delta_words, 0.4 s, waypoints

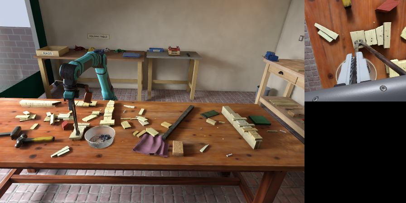R -455 534 987, -15 99 6, -15 -8 99, 7. Base. Camera 1543, 2 44 90, 100 -4 0

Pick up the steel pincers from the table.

R down 4 tipaway 0 open 17 B500500500
